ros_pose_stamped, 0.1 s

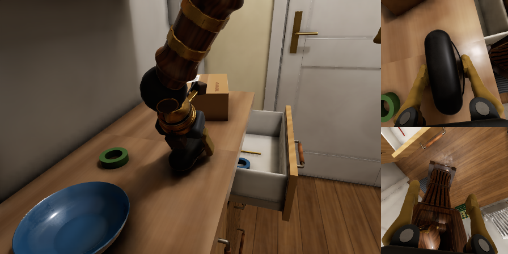R 365 13 409, 0 0 -100, 0 -100 0, 100. L 478 490 205, 41 -40 -82, -70 -72 0, 68. Camera 60 688 486, 81 -38 -45, -45 -89 -4
right_pose: {position: {x: 0.3652, y: 0.0127, z: 0.4091}, orientation: {x: 1.000, y: 0.001, z: -0.001, w: 0.001}}
right_gripper: {position: 0.1000}
left_pose: {position: {x: 0.4784, y: 0.4900, z: 0.2047}, orientation: {x: 0.885, y: -0.358, z: 0.276, w: 0.112}}
left_gripper: {position: 0.0682}

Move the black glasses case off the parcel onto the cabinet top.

right_pose: {position: {x: 0.3648, y: 0.0124, z: 0.4091}, orientation: {x: 1.000, y: 0.001, z: 0.000, w: 0.001}}
left_pose: {position: {x: 0.4779, y: 0.4898, z: 0.1939}, orientation: {x: 0.885, y: -0.358, z: 0.276, w: 0.110}}
left_gripper: {position: 0.0593}
